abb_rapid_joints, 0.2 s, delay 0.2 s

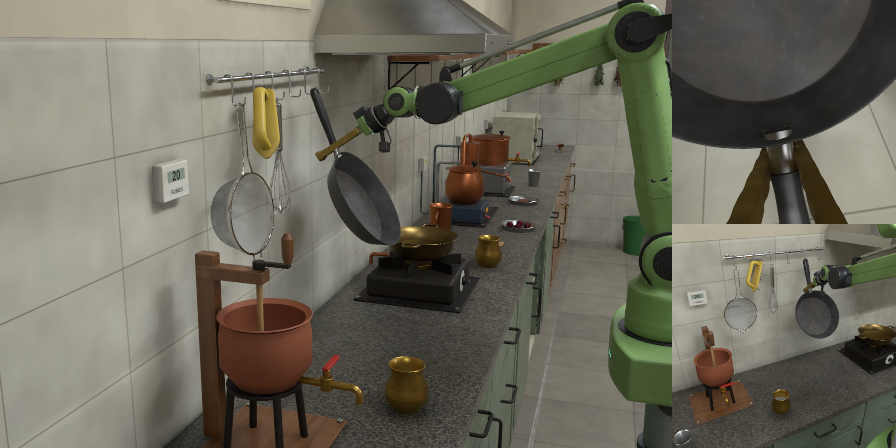R joints 4 12 110 5 33 -8, 906 -51 507, 83 -1 -55, 0 100 -2, 0. Torso joints 299. Camera 207 1754 787, 34 -91 -24, -94 -34 0
MoveAbsJ [4.3,12.4,109.6,5.5,32.8,-7.6], vmax, fine, tool0;
g_MoveTo 0.0;
Set_torso [298.6];

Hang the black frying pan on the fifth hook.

MoveAbsJ [4.2,14.0,111.4,6.6,25.8,-8.7], vmax, fine, tool0;
Set_torso [299.5];
